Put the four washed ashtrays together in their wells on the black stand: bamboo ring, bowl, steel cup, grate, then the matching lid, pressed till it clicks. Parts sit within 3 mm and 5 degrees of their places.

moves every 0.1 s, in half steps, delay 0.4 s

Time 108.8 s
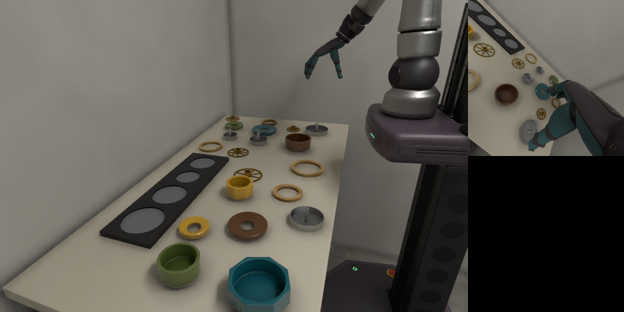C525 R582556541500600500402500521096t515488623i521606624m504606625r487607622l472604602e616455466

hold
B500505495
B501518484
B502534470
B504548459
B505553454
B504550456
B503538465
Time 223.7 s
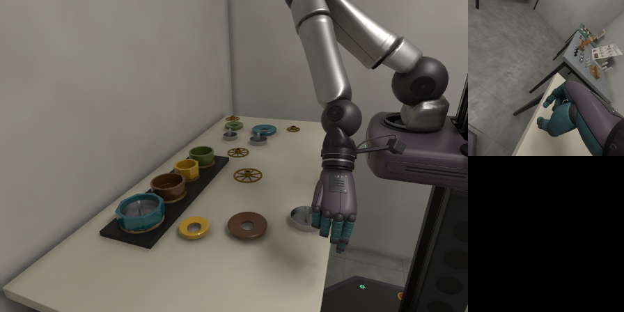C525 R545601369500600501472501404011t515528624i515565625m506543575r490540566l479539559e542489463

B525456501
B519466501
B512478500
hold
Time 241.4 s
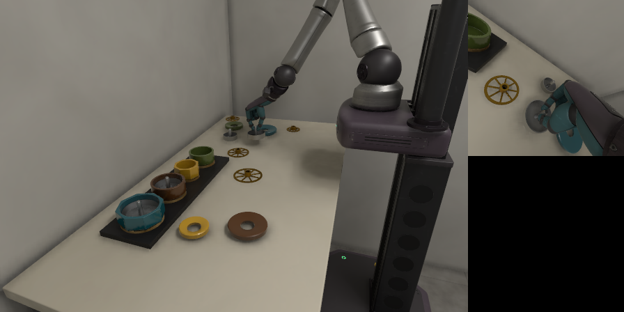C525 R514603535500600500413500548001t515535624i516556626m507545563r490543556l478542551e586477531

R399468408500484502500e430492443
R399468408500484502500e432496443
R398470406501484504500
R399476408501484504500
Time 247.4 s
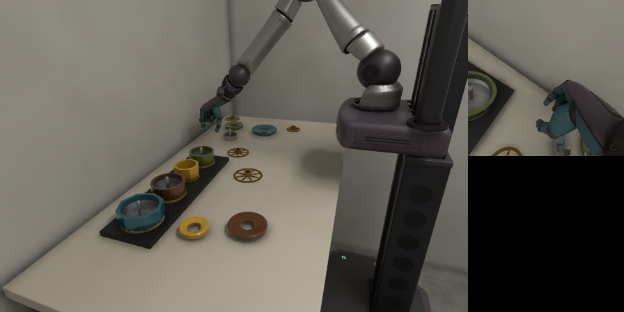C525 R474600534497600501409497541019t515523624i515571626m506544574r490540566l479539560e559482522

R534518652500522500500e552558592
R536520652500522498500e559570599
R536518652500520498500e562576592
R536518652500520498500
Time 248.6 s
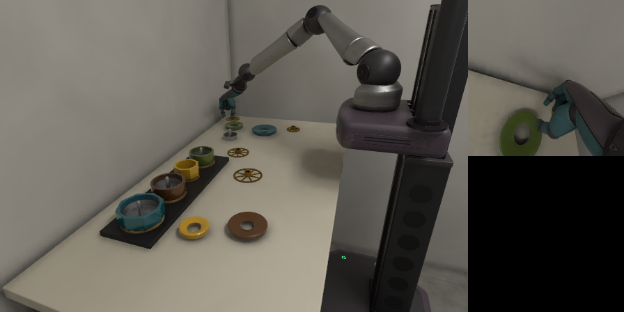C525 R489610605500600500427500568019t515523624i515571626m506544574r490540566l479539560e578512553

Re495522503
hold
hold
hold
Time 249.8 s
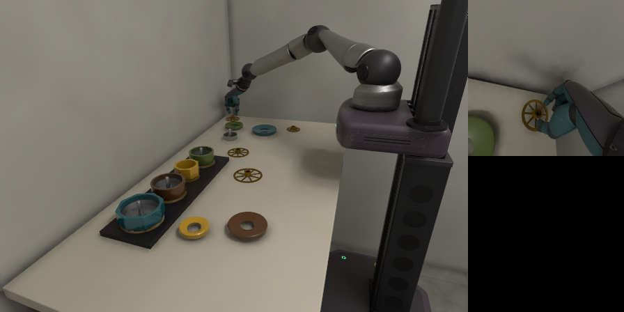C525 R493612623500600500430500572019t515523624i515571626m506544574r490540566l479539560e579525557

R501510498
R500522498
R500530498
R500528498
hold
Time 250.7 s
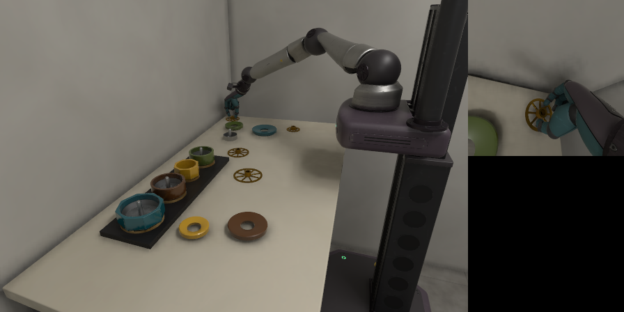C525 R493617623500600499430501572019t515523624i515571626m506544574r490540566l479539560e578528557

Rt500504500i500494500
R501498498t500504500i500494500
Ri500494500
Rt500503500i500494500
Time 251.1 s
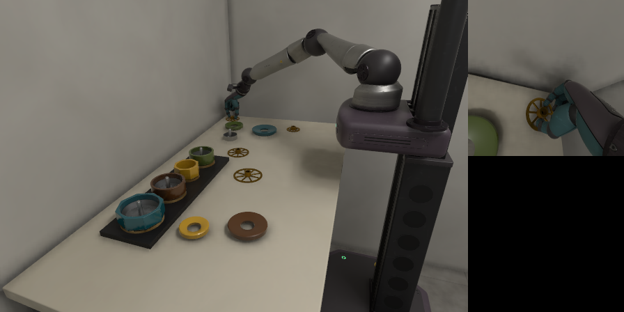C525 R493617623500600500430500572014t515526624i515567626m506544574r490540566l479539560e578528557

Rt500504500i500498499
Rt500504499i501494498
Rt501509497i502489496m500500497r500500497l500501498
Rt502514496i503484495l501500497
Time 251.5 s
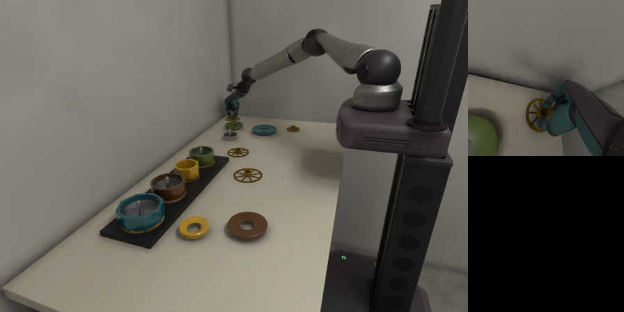C525 R493617623500600500430500572009t515529624i515561626m506544574r490540566l479539560e578528557

Ri502486495m500500497r500500497l501500497
R501488498t501514496m500500497r500500497l501501497
R501478498m500500497r500500497l501500497
R500464498m500500497r500500497l500500498
R500456498m500500497r500500497l500500498
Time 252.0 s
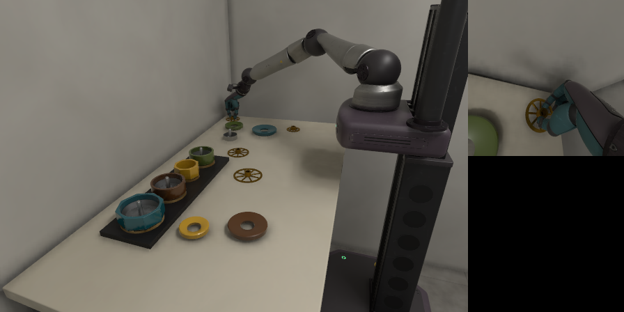C525 R493617623500600500430501572007t515529624i516560625m506544572r490540563l479539557e578528557

R500464498
Rm500500497r500501497l500501498
hold
R501494498m500500497
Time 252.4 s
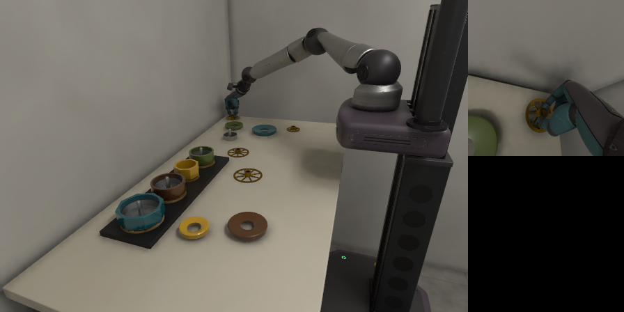C525 R493614623500600500430500572007t515530624i516560625m507544568r490540560l479539554e579526557

hold
Rm500501498r499501499l500501499
R500496492
R494490468500498500500
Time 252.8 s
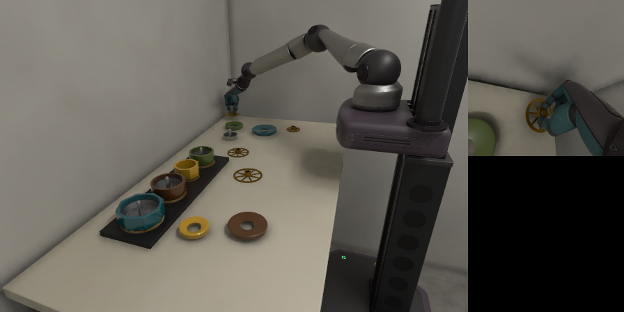C525 R493611623500600500430501572007t515530624i516560625m507544565r490541557l479540552e580525557

R489482439500496500500t502514496r500502499l500501500
R480476402502492500500
R475474372500490500500e483404463
R472476354500486500500
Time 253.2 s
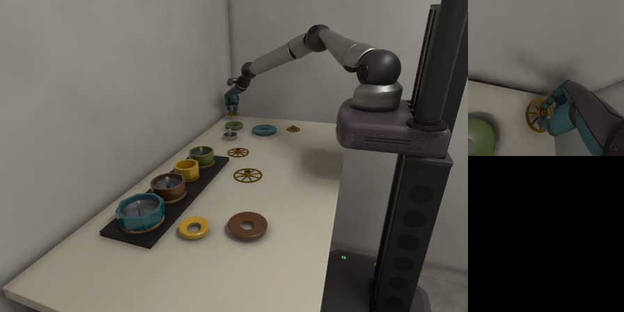C525 R493611623500600500430500572008t515530624i516560625m507545563r490542556l478541551e580524557

R472478346500484500500
R472480344500482500500
R472480344500482500500
R472480344500480500500e452422432
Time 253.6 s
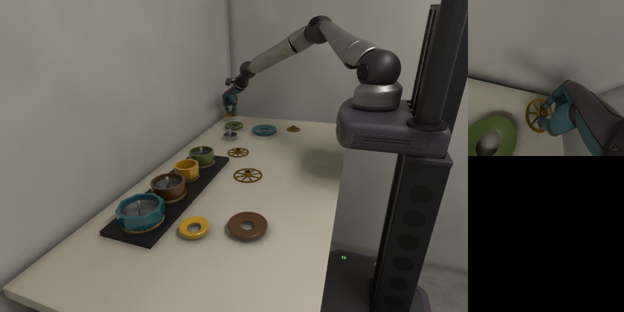C525 R488607605500600500427500568008t515530624i516560625m507545563r490543556l478542551e578510552

R472480344500480498500e449428426
R472480344498480499500
R470480345498478500500
R470482345498478500500
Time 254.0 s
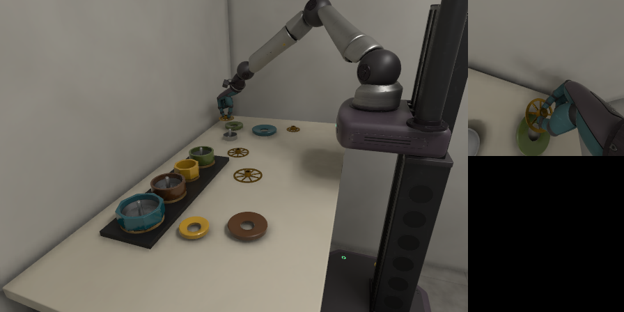C525 R484605585500600501421500562008t515530624i516560625m507545563r490543556l478542551e572497543

R470482345500478500500
R471482342500478500500
R472482344500480500500
R472482344500480500500
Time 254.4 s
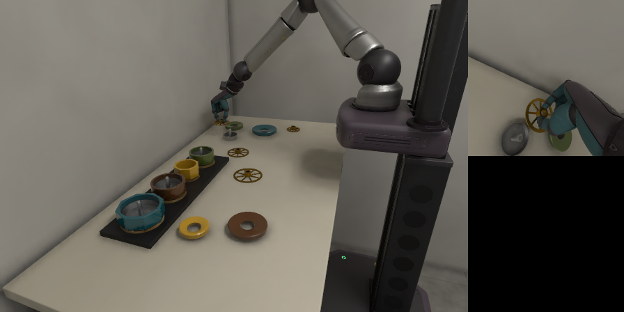C525 R479602561500600500415500553008t515530624i516560625m507545563r490543556l478542551e564487531

R472482346500480500500
R472482346500480500500
R472482346500482500500
R471486349500484500500
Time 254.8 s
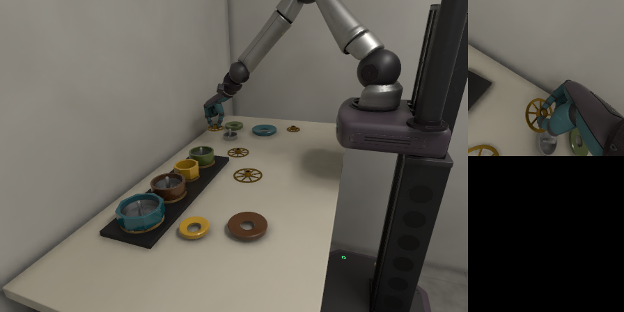C525 R474599534500600500409500541008t515530624i516560625m507545563r490543556l478542551e558481520

R473490356498488500500
R478502380498490500500
R486510409
R492510444500496500500
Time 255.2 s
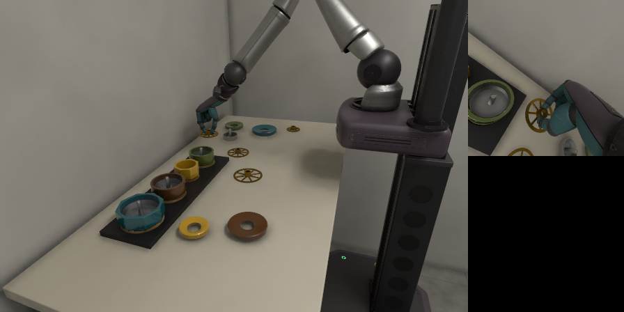C525 R470597513500600501406500533008t515530624i516560625m507545563r490543556l478542551e554479512

hold
hold
hold
hold
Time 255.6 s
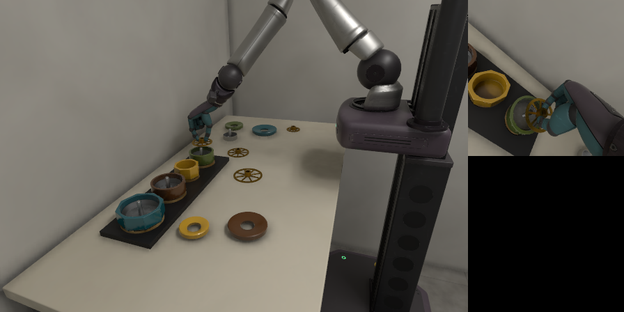C525 R466597495500600500404500528008t515530624i516560625m507545563r490543556l478542551e549480506

hold
hold
R503500503
hold
R503500505
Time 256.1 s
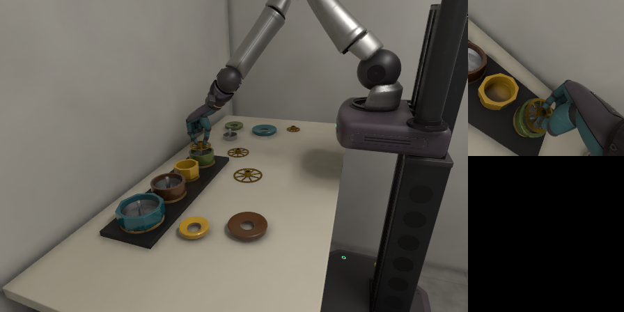C525 R465598492500600500404500527008t515530624i516560625m507545563r490543556l478542551e549480506

hold
hold
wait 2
R502502501
R502506501
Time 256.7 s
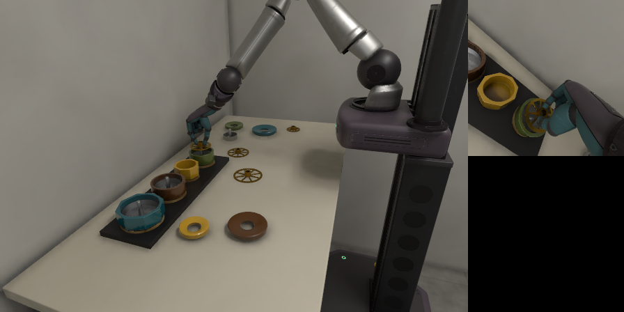C525 R465598493500600500404500527008t515530624i516560625m507545563r490543556l478542551e549480506

R502512501
R502516501
R502524501
R502532500
R502534500
R502530500
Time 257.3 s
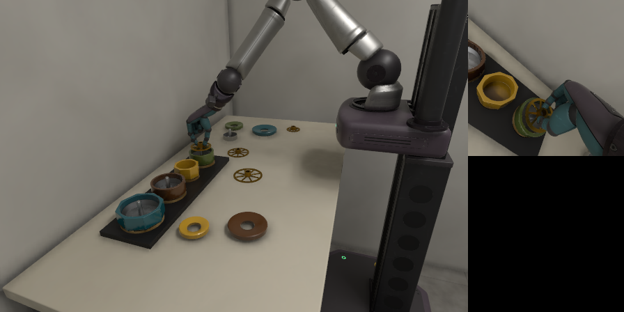C525 R466600493500600500404500527008t515530624i516560625m507545563r490543556l478542551e548481507

R502520501
hold
hold
hold
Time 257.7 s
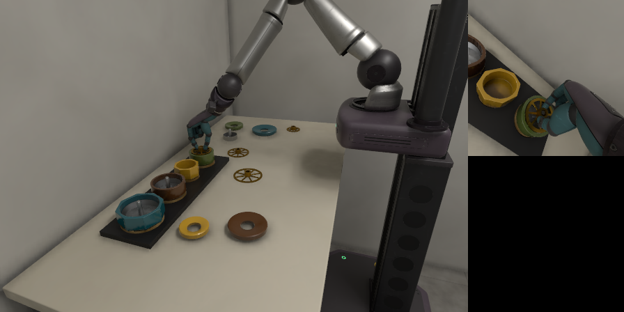C525 R465604493500600500404500528008t515530624i516560625m507545563r490543556l478542551e545484508

hold
Rt501507498i501494498
Rt500499500i500499500
R502498500t500498500i500502500
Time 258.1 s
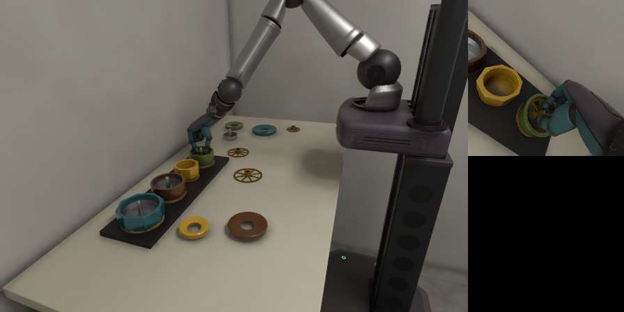C525 R466606493500600500404500527008t515530624i516560625m507545563r490543556l478542551e545486508

Rt500496500i500504500
Rt500495500i500508500m500500502r500499502l500499501
Rt500495500m500501504r500496503l501498505
Rt500499500m500500505r500499505l500499503
Rm499500506r500499503l501499506
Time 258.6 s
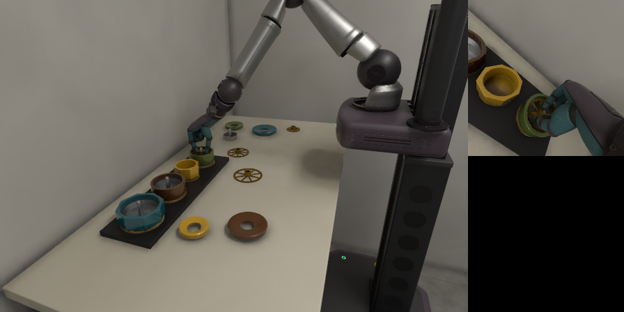C525 R466606493500600500404500527011t515527624i516562625m507545563r490543556l478542551e545486508

Rr500501505l501499504
R502498501r500499505
R502486501m500500502r500499505
R502464501r500500502l500500501
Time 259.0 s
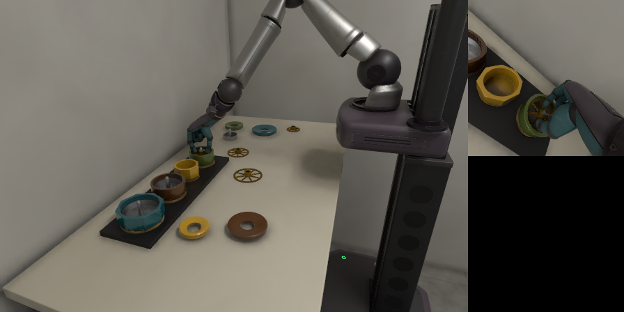C525 R465606493500600500404500527018t515524624i515569625m507545568r490541560l478540555e545485508

R507454513m500500502r500500501
R516458531
R528474561500504500500t500501500i500498499m500499502
R540490595500506500500t500506499i500493498m500499501r500500499l500500499e540486535
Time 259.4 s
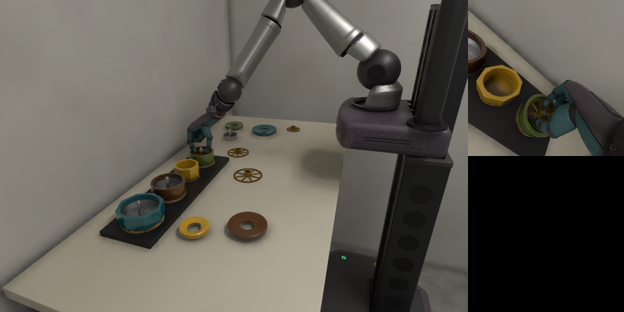C525 R465605493500600500404500528017t515524624i516569626m506545571r490540566l479539559e545484508

R550500617500508500500t500501500i500498500m500499501r500500501l500500501e543492549
R554508633500510500500t500505499i500495499m500500499r500500499l500500499
R557510636500512500500t501509498i501491498m500500497r500500497l501500497
R557514638500514500500t500500501i499500500m500500501r499500500l501500500
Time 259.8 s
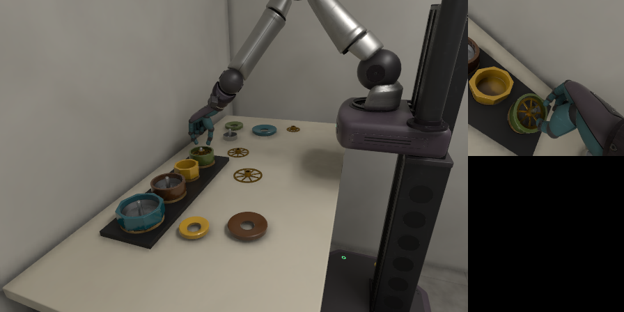C525 R468599500500600500404500529014t515526624i516567625m506544573r490540566l479539559e551480508

R559514640500514500500t500503500i500498500m500499500r500501500l501500500
R559514640500514500500t499497501i499503501m500500503r500500502l500500502
R557514638500512500500t499497501i499503501
R556514633500510500500
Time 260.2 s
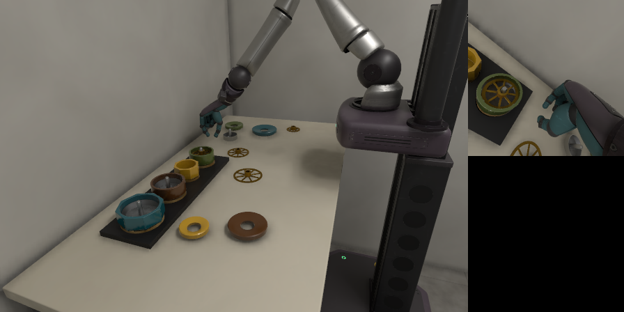C525 R477601524500600500406500535006t516531623i516562624m506544572r490540564l479539558e557479517

R550512617500510500500
R540508595t500499500
R529506567
R517502537
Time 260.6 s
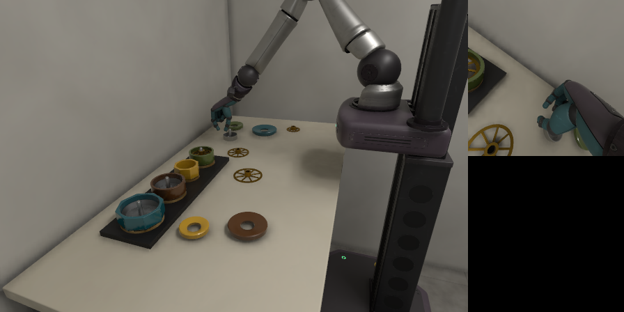C525 R486604545500600500409500541011t515528625i515565625m506544574r490540566l479539559e563481524

hold
hold
hold
hold
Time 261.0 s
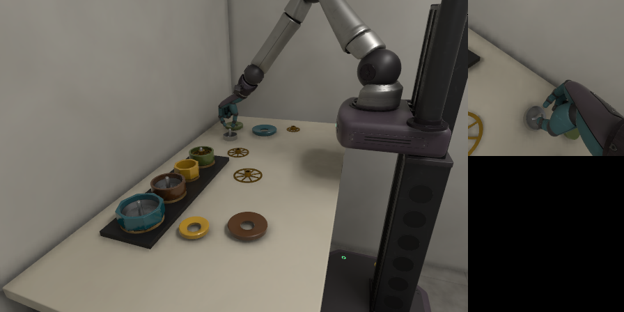C525 R490605556500600500410500543012t515528624i515566625m506544574r490540566l479539559e566482528

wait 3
R500498498
hold
hold
R501500498
hold
hold
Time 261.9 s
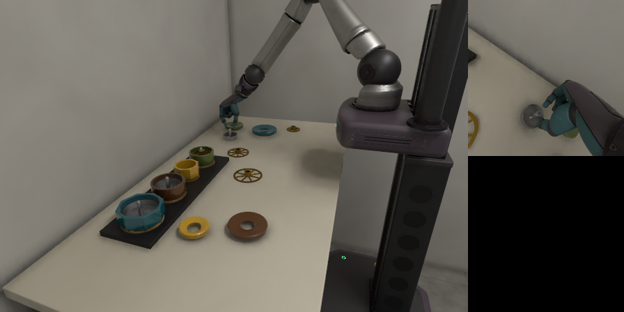C525 R490605556500600500410500543012t515528624i515566625m506544574r490540566l479539559e566482528

hold
R502516500
R502532500e520538549
R502542500e523548558
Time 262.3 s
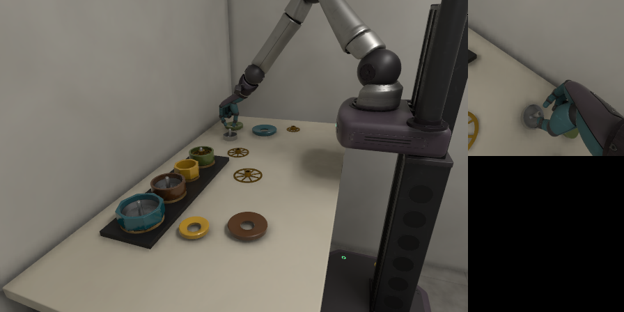C525 R490605556500600500410500543012t515528624i515566625m506544574r490540566l479539559e566483528

R502538500e521546552
R502526500e510532533
Re506518517
hold
